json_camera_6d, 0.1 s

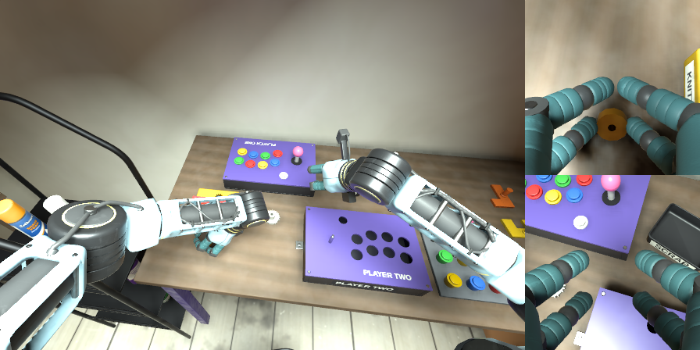R 155 -1 602, -12 -2 99, 98 -14 11, 33, tips 19 -25 131, 19 24 131, -19 24 131, -19 -24 131. L -167 181 695, -65 47 60, 2 -78 63, 2, tips 18 11 129, 19 -7 127, -19 -19 131, -19 18 131. Base. Head -7 50. Camera 682, 0 -64 -77
{"right": {"position": [0.155, -0.001, 0.602], "rotation": [-0.135, -0.990, -0.033, 0.984, -0.138, 0.114], "gripper": 0.033, "thumb": [0.019, -0.025, 0.131], "index": [0.019, 0.024, 0.131], "middle": [-0.019, 0.024, 0.131], "ring": [-0.019, -0.024, 0.131]}, "left": {"position": [-0.167, 0.181, 0.695], "rotation": [-0.759, -0.419, -0.498, 0.020, -0.780, 0.626], "gripper": 0.002, "thumb": [0.018, 0.011, 0.129], "index": [0.019, -0.007, 0.127], "middle": [-0.019, -0.019, 0.131], "ring": [-0.019, 0.018, 0.131]}, "base": [0.000, 0.000, 0.000], "head": [-0.120, 0.879]}

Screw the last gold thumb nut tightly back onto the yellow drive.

{"right": {"position": [0.154, -0.001, 0.602], "rotation": [-0.135, -0.990, -0.033, 0.984, -0.138, 0.114], "gripper": 0.033, "thumb": [0.019, -0.025, 0.131], "index": [0.019, 0.024, 0.131], "middle": [-0.019, 0.024, 0.132], "ring": [-0.019, -0.024, 0.131]}, "left": {"position": [-0.167, 0.180, 0.693], "rotation": [-0.759, -0.419, -0.498, 0.020, -0.780, 0.626], "gripper": 0.019, "thumb": [0.019, 0.017, 0.132], "index": [0.019, -0.017, 0.131], "middle": [-0.019, -0.017, 0.131], "ring": [-0.019, 0.017, 0.132]}, "base": [0.000, 0.000, 0.000], "head": [-0.119, 0.879]}
